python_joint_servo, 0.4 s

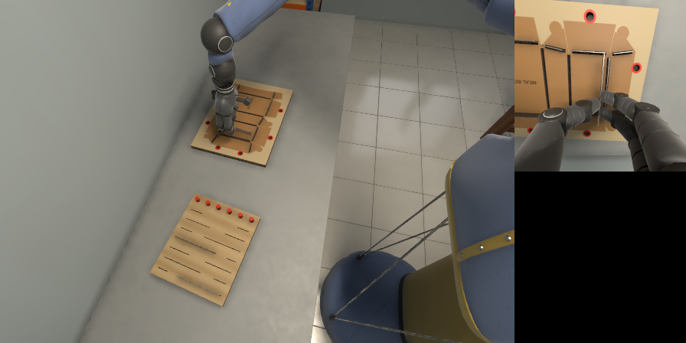R joints 91 49 -115 95 -64 -3 51, 778 -383 77, 4 0 -100, 10 100 1, 0, tips 0 -11 176, 15 9 178, -15 9 178. Torso joints 817. Base. Camera 495 257 904, 14 -48 -86, -97 -22 -4
arm.servo_j([1.591, 0.853, -2.007, 1.654, -1.120, -0.055, 0.891])
arm.gripper.move(0.000)
arm.move_thumb(0.000, -0.011, 0.176)
arm.move_index(0.015, 0.009, 0.178)
arm.move_middle(-0.015, 0.009, 0.178)
torso.move(0.817)
base.move(0.000, 0.000, 0.000)

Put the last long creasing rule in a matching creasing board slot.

arm.servo_j([1.607, 0.913, -2.050, 1.625, -1.091, -0.043, 0.796])
arm.move_thumb(0.000, -0.003, 0.173)
arm.move_index(0.015, 0.004, 0.175)
arm.move_middle(-0.015, 0.002, 0.175)
